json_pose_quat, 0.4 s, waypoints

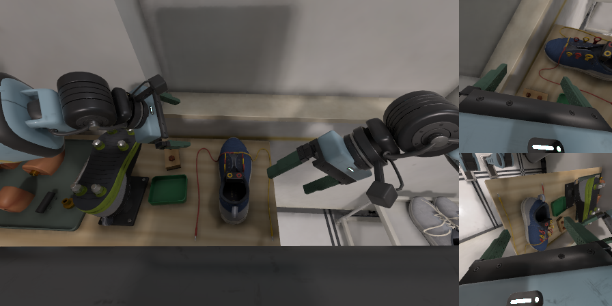R 343 -131 1007, 0 62 -78, -1 78 62, 110. L 512 129 1005, 51 -47 -72, -86 -26 -44, 110. Base. Head 0 54. Camera 164 0 1350, 59 0 -81, 0 -100 0
{"right": {"position": [0.343, -0.131, 1.007], "rotation": [0.001, 0.004, -0.944, -0.329], "gripper": 0.110}, "left": {"position": [0.512, 0.129, 1.005], "rotation": [0.008, 0.699, -0.609, 0.374], "gripper": 0.110}, "base": [0.000, 0.000, 0.000], "head": [-0.002, 0.942]}

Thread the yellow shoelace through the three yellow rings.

{"right": {"position": [0.325, -0.129, 0.961], "rotation": [0.003, -0.004, -0.972, -0.234], "gripper": 0.056}, "left": {"position": [0.487, 0.107, 0.986], "rotation": [0.002, 0.698, -0.611, 0.374], "gripper": 0.046}}
